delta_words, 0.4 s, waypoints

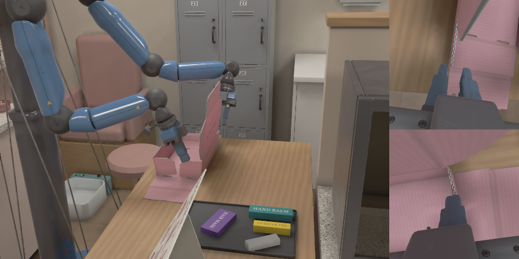R -55 648 1338, 38 92 -9, -23 0 -97, 0. L 82 641 1649, -22 85 -48, -96 -10 27, 21. Base. Camera 730, -1 38 93, 100 3 0

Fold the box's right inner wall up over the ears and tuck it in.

R right 2 down 4 tipaway 0 open 1 L left 3 down 33 near 19 ccw 1 B500500500
